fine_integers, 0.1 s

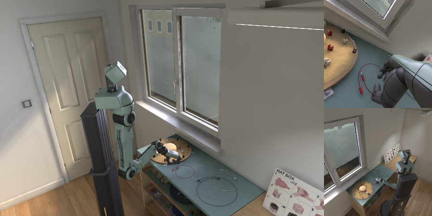R 377 290 81, 7 1 -100, 98 19 7, 8, tips 22 37 129, 24 75 131, 8 53 90, -13 48 79. Base. Camera 434 -1442 1381, -7 91 -41, 100 5 -6
37713,28980,8108,19679,23917,852,768,2230,3710,12863,2382,7522,13092,791,5253,8993,-1329,4831,7927,0,0,0

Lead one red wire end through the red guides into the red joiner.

37158,29053,6603,22196,21291,891,744,2216,3641,12816,2344,7502,13012,784,5261,8945,-1330,4831,7916,-5,0,-1
